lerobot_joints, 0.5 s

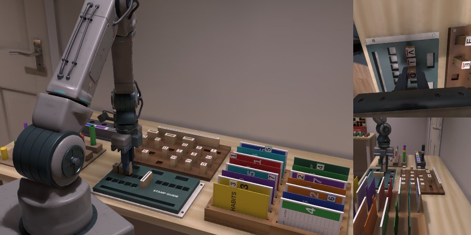R joints -20 36 13 126 -22 20 -62, 401 206 857, 0 0 -100, 92 39 0, 17. Torso joints 559. Base. Camera -271 -719 1532, 63 66 -41, 73 -69 1
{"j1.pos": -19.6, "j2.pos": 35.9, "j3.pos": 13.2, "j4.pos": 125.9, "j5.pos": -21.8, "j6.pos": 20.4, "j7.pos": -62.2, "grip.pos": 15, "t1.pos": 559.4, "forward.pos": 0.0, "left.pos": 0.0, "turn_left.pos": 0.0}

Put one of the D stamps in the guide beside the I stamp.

{"j1.pos": -20.1, "j2.pos": 36.8, "j3.pos": 12.6, "j4.pos": 125.9, "j5.pos": -22.3, "j6.pos": 19.4, "j7.pos": -61.9, "grip.pos": 9, "t1.pos": 559.4, "forward.pos": -0.1, "left.pos": 0.0, "turn_left.pos": 0.0}
